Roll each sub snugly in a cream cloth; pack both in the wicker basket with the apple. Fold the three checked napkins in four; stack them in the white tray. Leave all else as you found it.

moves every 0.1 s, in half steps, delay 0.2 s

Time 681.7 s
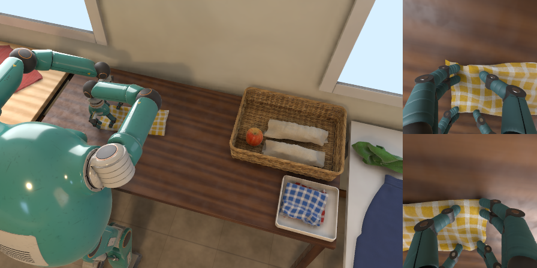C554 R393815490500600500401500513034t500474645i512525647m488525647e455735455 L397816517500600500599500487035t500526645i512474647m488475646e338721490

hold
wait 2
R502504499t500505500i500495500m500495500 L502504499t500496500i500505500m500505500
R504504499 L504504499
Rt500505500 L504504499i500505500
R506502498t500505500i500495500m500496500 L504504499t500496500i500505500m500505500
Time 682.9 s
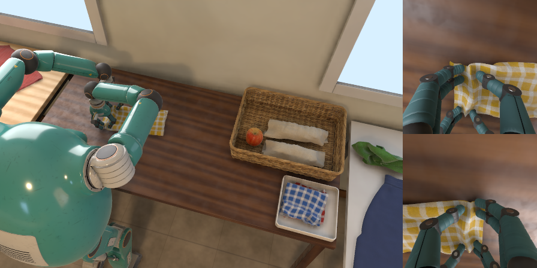C554 R394816489500600500401500513017t500483645i512516647m488518646e456736454 L399817516500600501599501487020t500519645i512483646m488483646e340722489

R504502499t500505500i500495500m500496500 L504504499t500496500i500504500m500504500
R504504499t500505500i500495500m500496501 L504504499t500496500i500504500m500504500
R504504499t500505500i500495500m500496501 L504504499t500496500i500504500m500504500
R504504499t500505500i500495500m500496500 L504504499t500496500i500504500m500504500
R506504498t500505500i500494500m500495500 L504504499t500496500i500505500m500504500
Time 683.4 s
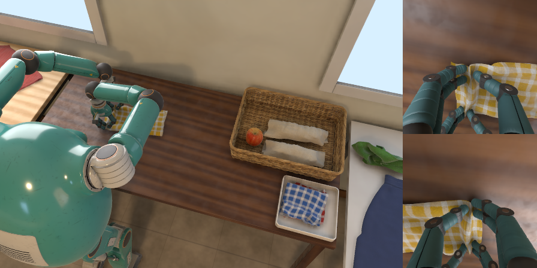C554 R395816489500600500401500513004t500490645i512510647m488512646e457736454 L399817517500600501599500487010t500514645i512487646m488488646e340722489

Rt500505500i500494500m500495500 Lt500496500m500504500
R502504499t500506500i500494500m500495500 L502504499t500496500i500505500m500505500
Rt500501499i500495499m500494499 Lt500495500i500506500m500505500
Ri500497498m500493499 Lt500495500i500502500m500505500
Rm500492499 Lt500500499i500501499m500506500
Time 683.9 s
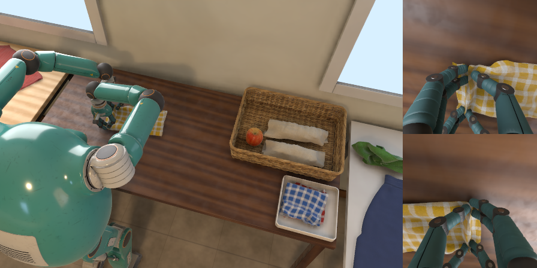C554 R396816489500600500401500512000t500493647i512507648m488509648e458736454 L400817516500600501599500487002t500510646i512489647m488493647e341722489

Lt500497499i500504499m500502499
Rt500506498i500495498m500497498 Lt500494497i500507497m500504497
Rt500509496i500493497m500496497 L500504500t500490497i500509497m500506497
R504500501t500510496i500492497m500495497e501492504 L500500500m500506497
R502494499 L500494500
R502488499 L501488502
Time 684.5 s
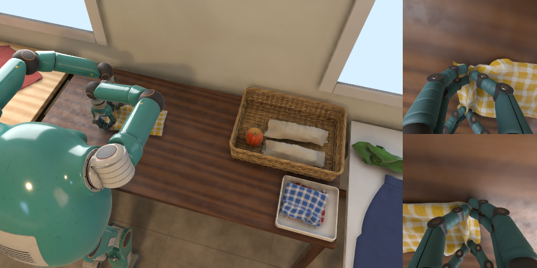C554 R396816489500600500401500512000t500491646i512505647m488505647e458736454 L400817516500600501599500487000t500510646i512490647m488495647e341722489

R502480501 L502482501
R504476501 L504476499
R504474499 L504474499
R504472499 L504472501
R504474499 L504474499
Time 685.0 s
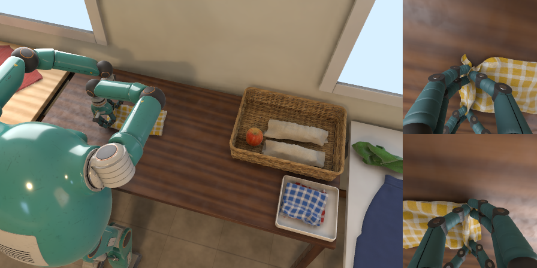C554 R397812489500600500401500513000t500492646i512505647m488506647e459733455 L401813516500600501599500487000t500508646i512493647m488495647e340720489

R504478499 L504478499
R502484499 L504484499
R502492499 L502492499
R500498500
hold
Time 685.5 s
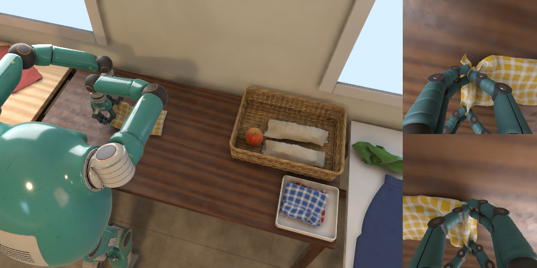C554 R398806489500600500401500512000t500492646i512505647m488506647e461729455 L402806516500600501599500487000t500508646i512493647m488495647e340716490

hold
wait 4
R506486500 L504486499
R512468499 L510468499
R520448498 L516446499
R524438497 L522434498
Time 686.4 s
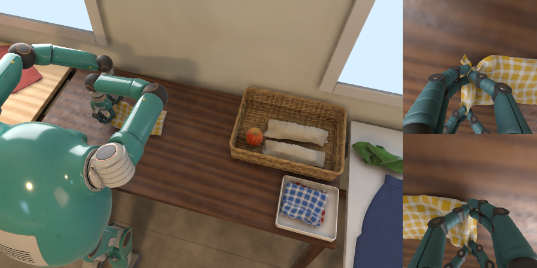C554 R398804489500600500401500512000t500492646i512505647m488506647e462728455 L402805516500600500599500487000t500508646i512493647m488495647e340715490

R526432497e529454492 L524428497
R528430496 L524428495498498501500
R527430494500498500500 L525428493
R529430492 L526430490500498500500
R529430492500498500500 L527428492500496500500
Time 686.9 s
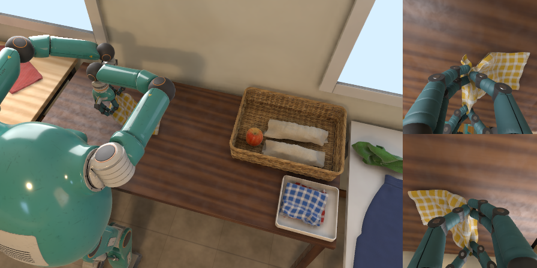C554 R403790488500600500401500512000t500492646i512505647m488506647e469718453 L407790516500600500599500487000t500508646i512493646m488495647e342706488

R529428492498496501500 L527428492
R531430491498494499500 L526432490500496500500
R533430491498492499500 L526434490498492501500e525462485
R534428486498488501500e527458478 L523432487497488503500e526462482
R535426484496486501500e528458475 L522430483497484503500
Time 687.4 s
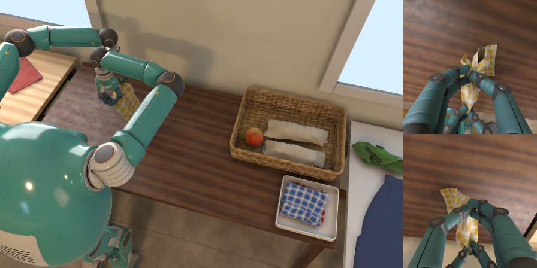C554 R412768486500600500400500509000t500492646i512505647m488506647e477708449 L415769513500600500600500491000t500508646i512493646m488495647e347697486

R536426479496484501500e526462474 L521428479496482501500
R537434477494482502500e528470473 L518438476496482501500
R537442477494482502500 L518448474496482501500
R537454475494482502500 L517458472497482503500
R536466473496478501500 L515466471497478503500
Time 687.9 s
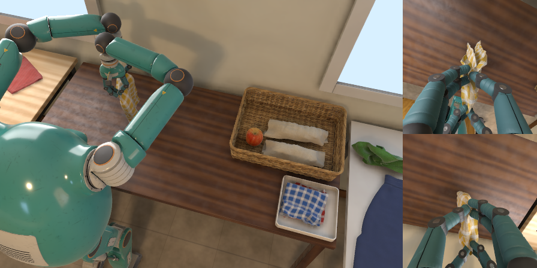C554 R421751481499600498400499497000t500492646i512505647m488506647e485698442 L420752509499600497600501503000t500508646i512493646m488495647e353688481

R536472473499474502500 L515474471499474502500
R536478473499474502500 L514478467499474502500
R537478471497474503500 L514482463499474502500
R537482471496474501500 L514482461497474503500
R537482471497472503500 L512484461497472503500
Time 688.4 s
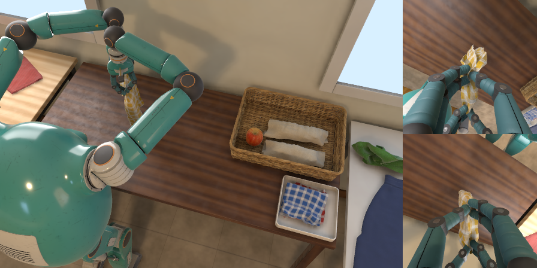C554 R431740474497600495403496474000t500492646i512505647m488506647e493695434 L425741500498600494597504526000t500508646i512493646m488495647e356683478

R537484469497472503500 L511486459499472502500
R537486469499474502500 L511488457499474502500
R537490471499474502500 L510490456499474502500
R536494473499472502500e522496467 L513492457499472502500
R534496472496472501500 L513494457497472503500
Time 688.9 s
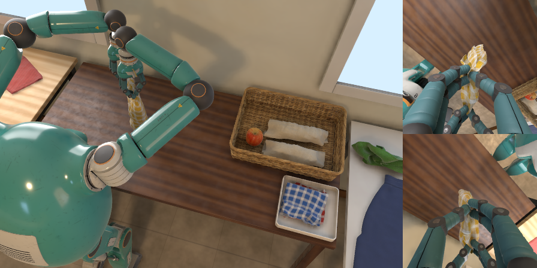C554 R441735465497600492413493451000t500492646i512505647m488506647e501695426 L428737489497600492587507549000t500508646i512493646m488495647e358678475

R532498472497474503500 L513496459499472502500
R532500474499474502500 L513496459499474502500
R533500476501472502500 L515496458499474502500
R531500477501472502500 L515496456499472504500
R531500477499474504500 L515498456501472504500
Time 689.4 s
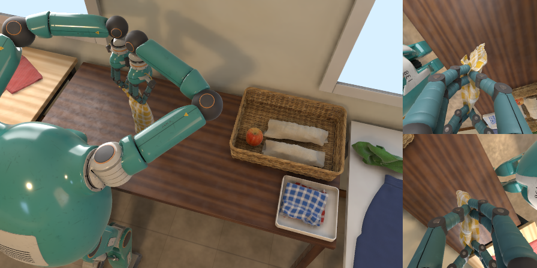C554 R451734458497599490428491431000t500492646i512505647m488506647e507695416 L432736478497599490571509569000t500508646i512493646m488495647e360674471

R531500477499474504500 L515498456501474502500
R531500477499474502500 L515496456501474502500
R529500477499472502500 L517498456499472504500
R529500477501472502500 L517498456499472504500
R527500478501474504500 L517498456501474502500
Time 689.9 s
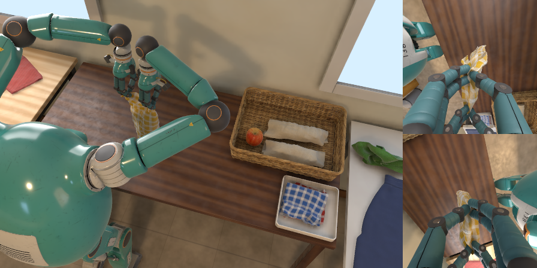C554 R458734452496599489446489416000t500492646i512505647m488506647e512697407 L435735467497599489554511584000t500508646i512493646m488495647e363670467

R526500480499474504500 L517498456501474502500
R521500486499478502500 L512500463499478502500
R516500489500484500500 L509500474499484502500
R509500493500492500500 L504500486
L501500496500498500500
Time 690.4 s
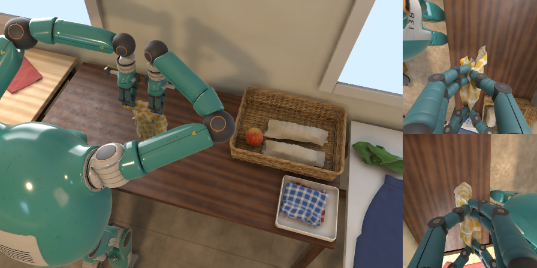C554 R466734446496599488469488406000t500492646i512505647m488506647e515697399 L440734455497599489531512594000t500508646i512493646m488495647e368668461

hold
hold
hold
hold
hold
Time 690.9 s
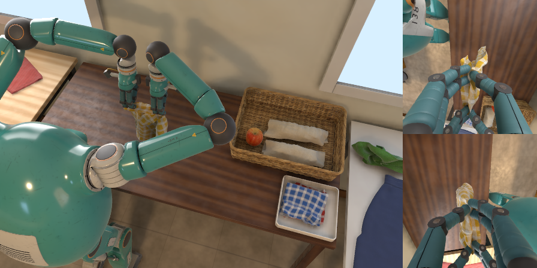C554 R467734445497599488474488404000t500492646i512505647m488506647e515697397 L440734452497599488526512596000t500508646i512493646m488495647e369667460

L500498500
hold
hold
hold
E499500
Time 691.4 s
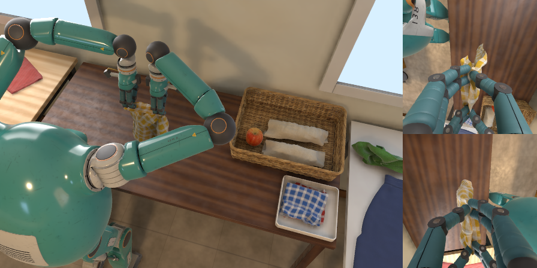C554 R467734445497599488474488404000t500492646i512505647m488506647e515697397 L440734453497599488526512596000t500508646i512493646m488495647e369667460

E484500
E456500
E421500
E392500
E376500
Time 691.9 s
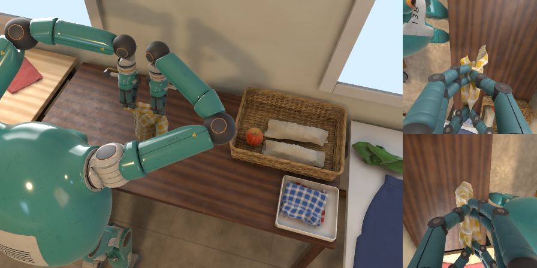C554 R467734445497599488474488404000t500492646i512505647m488506647e515697397 L440734453497599488526512596000t500508646i512493646m488495647e369667460

E376500
E394500
E427500
hold
hold
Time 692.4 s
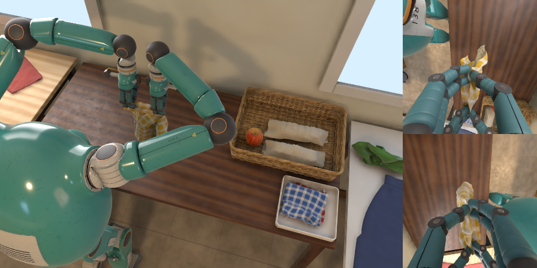C554 R467734445497599488474488404000t500492646i512505647m488506647e515697397 L440734453497599488526512596000t500508646i512493646m488495647e369667460

hold
hold
hold
hold
hold
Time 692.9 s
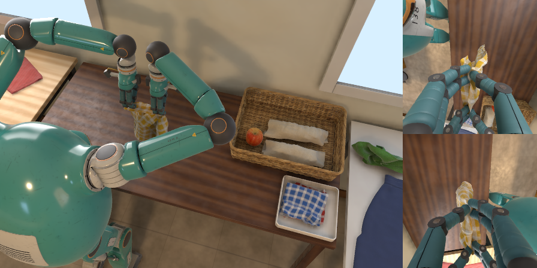C554 R467734445497599488474488404000t500492646i512505647m488506647e515697397 L440734452497599488526512596000t500508646i512493646m488495647e369667460

hold
hold
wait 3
E500499
E500485
E500458
